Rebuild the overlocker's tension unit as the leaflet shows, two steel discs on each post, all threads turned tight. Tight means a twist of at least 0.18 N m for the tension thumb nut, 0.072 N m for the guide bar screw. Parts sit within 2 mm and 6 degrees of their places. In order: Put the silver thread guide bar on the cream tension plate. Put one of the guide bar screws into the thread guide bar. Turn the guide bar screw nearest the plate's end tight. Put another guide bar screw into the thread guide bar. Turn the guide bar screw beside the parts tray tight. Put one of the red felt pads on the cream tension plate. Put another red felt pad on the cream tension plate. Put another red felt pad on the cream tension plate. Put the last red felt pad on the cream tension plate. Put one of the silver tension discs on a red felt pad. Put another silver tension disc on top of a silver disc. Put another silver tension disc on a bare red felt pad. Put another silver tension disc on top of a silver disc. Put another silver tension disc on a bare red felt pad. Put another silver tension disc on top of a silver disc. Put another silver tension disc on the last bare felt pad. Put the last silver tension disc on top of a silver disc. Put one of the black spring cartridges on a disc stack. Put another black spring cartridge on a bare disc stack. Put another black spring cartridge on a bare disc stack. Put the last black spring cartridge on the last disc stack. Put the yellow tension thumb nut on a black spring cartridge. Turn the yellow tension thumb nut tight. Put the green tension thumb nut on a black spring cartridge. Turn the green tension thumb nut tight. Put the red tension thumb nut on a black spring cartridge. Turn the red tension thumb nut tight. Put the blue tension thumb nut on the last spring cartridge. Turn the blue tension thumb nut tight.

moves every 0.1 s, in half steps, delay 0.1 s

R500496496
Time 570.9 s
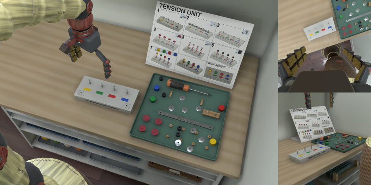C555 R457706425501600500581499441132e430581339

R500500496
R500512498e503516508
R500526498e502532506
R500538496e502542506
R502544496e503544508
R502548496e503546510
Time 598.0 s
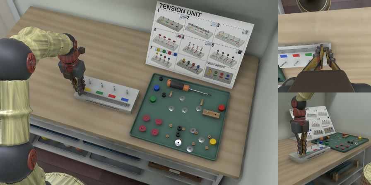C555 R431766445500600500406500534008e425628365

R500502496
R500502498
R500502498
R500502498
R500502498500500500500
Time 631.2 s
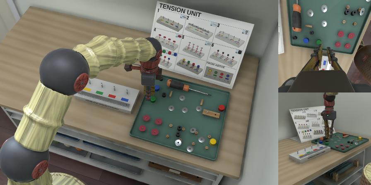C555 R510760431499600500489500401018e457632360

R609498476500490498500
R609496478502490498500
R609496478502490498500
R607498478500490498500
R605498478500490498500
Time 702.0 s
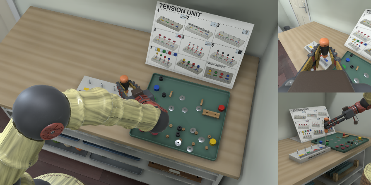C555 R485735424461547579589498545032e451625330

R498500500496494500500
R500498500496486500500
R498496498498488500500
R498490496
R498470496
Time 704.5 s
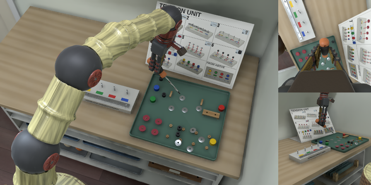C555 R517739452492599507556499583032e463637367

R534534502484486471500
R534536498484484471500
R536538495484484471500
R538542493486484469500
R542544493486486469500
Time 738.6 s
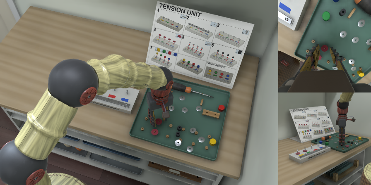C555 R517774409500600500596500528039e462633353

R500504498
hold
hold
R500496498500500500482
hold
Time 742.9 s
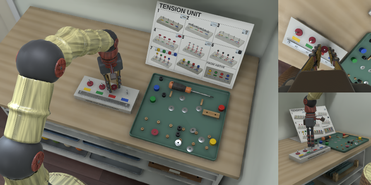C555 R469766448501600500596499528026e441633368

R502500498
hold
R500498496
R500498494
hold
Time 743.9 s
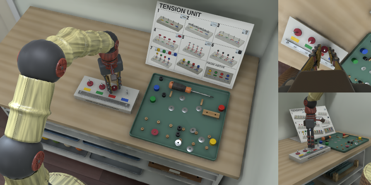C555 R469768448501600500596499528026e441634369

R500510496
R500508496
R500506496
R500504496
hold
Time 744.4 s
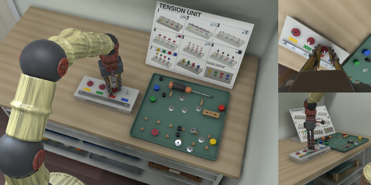C555 R469771448501600500596499528026e442635370

hold
R500498496500500500510
hold
hold
hold
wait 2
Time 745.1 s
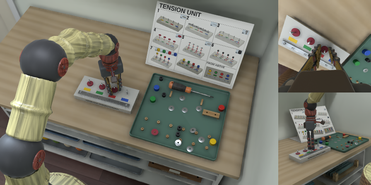C555 R469771448501600500596499528032e442635370

R500494496
R500476496
R504454494
R515442483500502500500
R530450466500502500503
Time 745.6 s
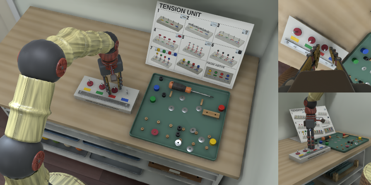C555 R469767448501600500596499528036e441633368

R548470444500504500500
R561488427500504500500
R566496421500504500500
R566498421500504500500
R564498421498504500500
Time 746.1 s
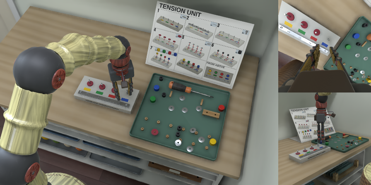C555 R483760432500600501597499524039e444628356

R565498423498506498500
R567498423
R567498423500504498500
R563500423500504498500
R557504430498504498500
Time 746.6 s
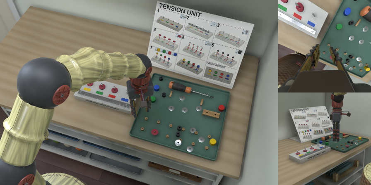C555 R500761412500600501598500520039e449625347

R546518443498504498500
R537530457
R524536472498502498500
R513532485
R504524494500502498500
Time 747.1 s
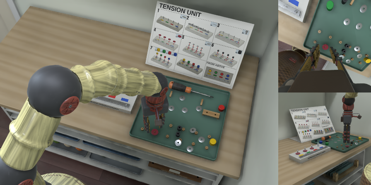C555 R512767398500600500599500517039e455627344

R500516496
hold
hold
hold
hold
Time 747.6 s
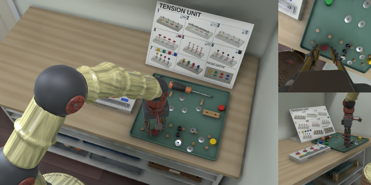C555 R513771397501600500599499516039e457628345

R498510500
R498520500500498500500
R498522500
R500512500
R500504498
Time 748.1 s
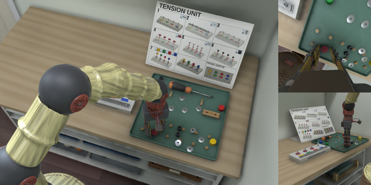C555 R513775398501600500598499517039e458630347

hold
R498498498500500500482
hold
hold
hold
hold
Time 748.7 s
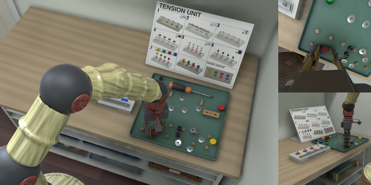C555 R512776398501600500598499517034e459630347

hold
hold
hold
hold
hold
R500478498
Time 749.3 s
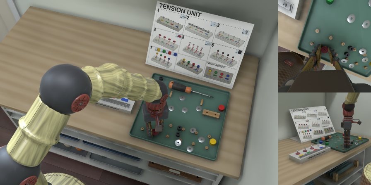C555 R512776398501600500598499517026e459630347

R496460504
R482454525
R466460551
R455466569
R449472578
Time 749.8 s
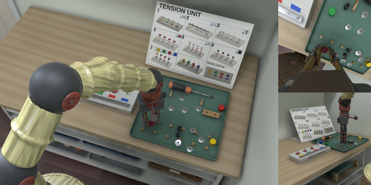C555 R508767405501600499599499517026e454628347

R448474582
R446476582
R448482580
R451490576
R457494567
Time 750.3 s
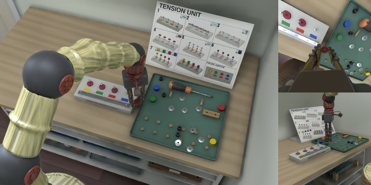C555 R493761428502600499598498517026e449628355

R462498559502500502500
R469500546
R476500534502500502500
R486502523
R491504513
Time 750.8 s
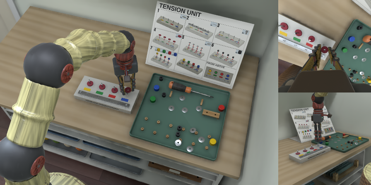C555 R484762442501600499599499517026e447632364

R496504504
hold
hold
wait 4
R500494496
hold
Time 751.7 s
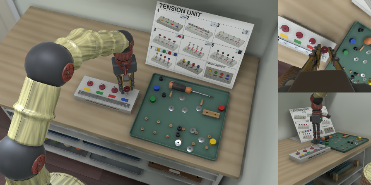C555 R483763444501600500599500517026e447633365

hold
hold
R502498498
R502500498
R500502496
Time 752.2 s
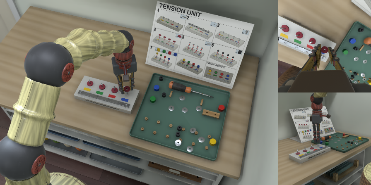C555 R484763444501600500599500517026e446632365

R500504496
R500506496
R500508498
R500508498
R502498498
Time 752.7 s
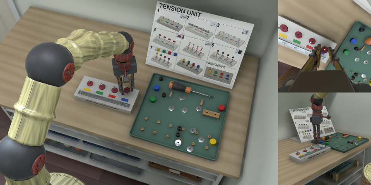C555 R483765443501600500599499517026e447633366

hold
hold
hold
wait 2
R502494496
R502490496
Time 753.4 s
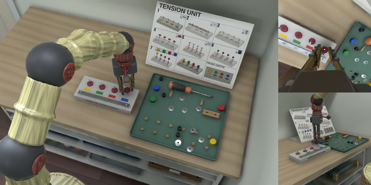C555 R484765443500600500599500517026e447633366

R500488498
R500492498
R500500498
R500504498
R500506498
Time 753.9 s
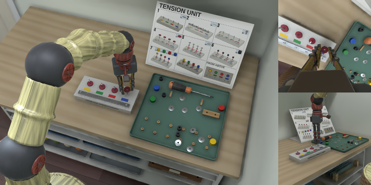C555 R484764443501600500599499517026e447633366

R500508496
R500508494
R502510496
R502508500
hold
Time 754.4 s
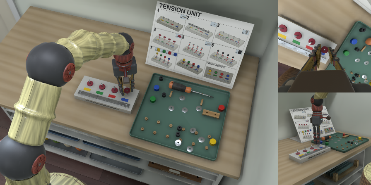C555 R484766444500600500599500517026e447634366

R500496496
R502494494
R504496494
R502498496
R502500496
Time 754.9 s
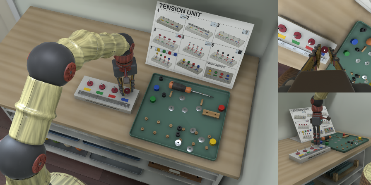C555 R484767444500600500599500517026e447634367

R502504496
R502508496
R502512496
R500498498
hold
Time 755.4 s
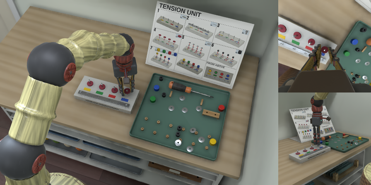C555 R484767444500600500599500517026e448634367

R502498496
hold
hold
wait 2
R500498494
hold
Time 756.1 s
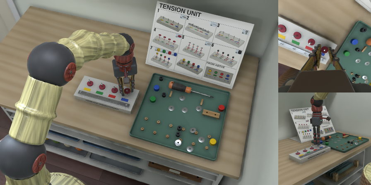C555 R484767444500600500599500517026e447634367

R500498496
R498498498
hold
R498500496
R502498496
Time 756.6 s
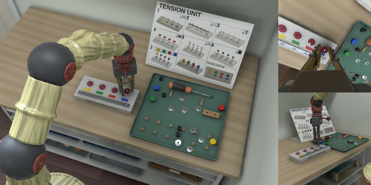C555 R483767444501600500599500517026e447634367

R504498496
hold
R500498496
R500502496
R500508496
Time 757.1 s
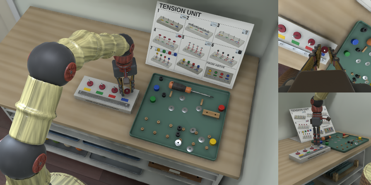C555 R483767444501600500599499517026e447634367

R500510496
R500510496
R502508496
R502508496
hold
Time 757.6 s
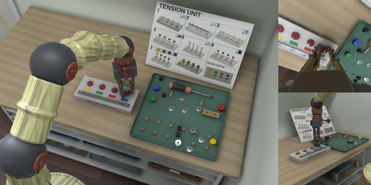C555 R483770444500600500599500517026e448635368

R500502496
hold
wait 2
R502498496500500500510
hold
hold
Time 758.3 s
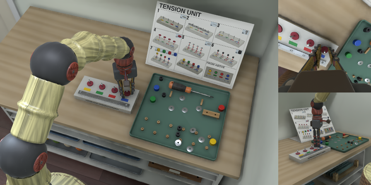C555 R483771444501600500599499517026e448636368

hold
hold
hold
R498492498
R498474498
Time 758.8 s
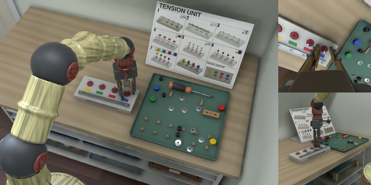C555 R484771443500600500599500517037e448636368

R506452498
R525444490
R551450480
R578472474
R596490469
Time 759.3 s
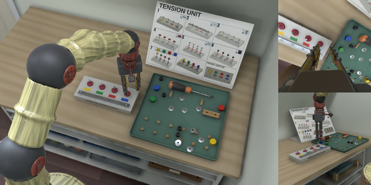C555 R491760441501600500599499517037e448632364

R602500465498502500500
R602496467
R598496467
R592500467
R580514470500502498500
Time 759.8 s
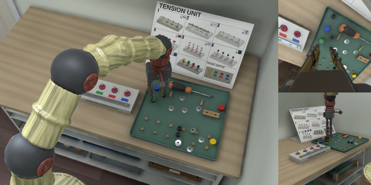C555 R518760432500600499599501516037e461635362

R565524477
R543532485
R523536490
R508528495
R500518498
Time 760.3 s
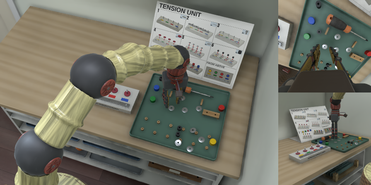C555 R532769428500600499599500515037e470641364

R498508498
hold
R500496498
hold
hold
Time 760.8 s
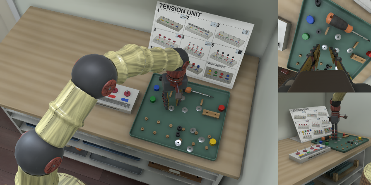C555 R532771428500600499599500516037e471642364

hold
hold
R498496500
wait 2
R500500496
R500512494
R500526494
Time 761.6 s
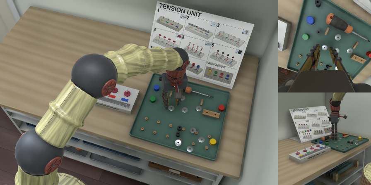C555 R531771428500600499599500516037e471642364

R500526496
R500516498
R500506498
hold
hold
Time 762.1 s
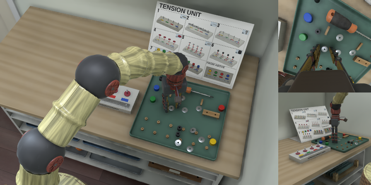C555 R532777428500600499599500516037e473645366

R498496498502500498500
R498498498502500496500
hold
R500496498500500502500
R500496498500500504500
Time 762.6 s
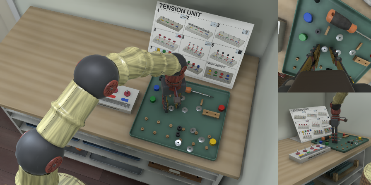C555 R531777428502600500599498516037e472644365

hold
hold
hold
R500498498
R500500498
R500502498
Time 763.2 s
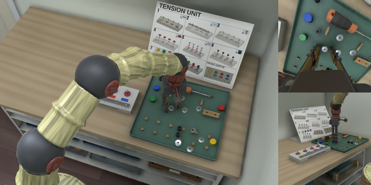C555 R531777428500600500599500516037e472644366

R500504498
R500496498
hold
hold
hold
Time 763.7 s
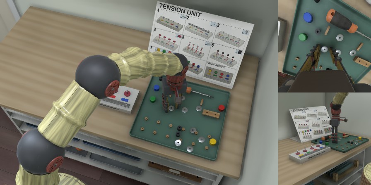C555 R532777428500600500599500516037e473645366

hold
hold
R498500498
R498500498500500500486
R498500498
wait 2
R500500498
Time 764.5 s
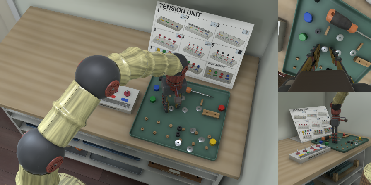C555 R531777428500600500599500516036e473645366

hold
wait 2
R500500498
R500502498
R500506498
hold
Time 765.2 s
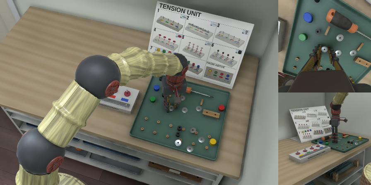C555 R531777428500600500599500515024e473645366

hold
R500504498
R500500498
hold
R500498498
hold
